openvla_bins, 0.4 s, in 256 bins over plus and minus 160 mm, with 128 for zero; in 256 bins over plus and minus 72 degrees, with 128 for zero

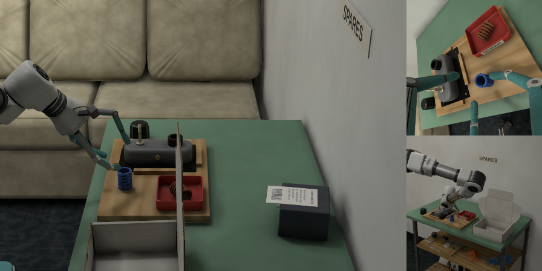R -209 44 1590, 53 52 67, -64 77 -10, 65, tips 0 -39 200, 34 19 199, -34 20 199. Base. Camera 862, 1 -90 -44

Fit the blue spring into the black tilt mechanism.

135 149 143 132 133 123 96 128 128 128 128 128 128 128 128 128 128 128 128
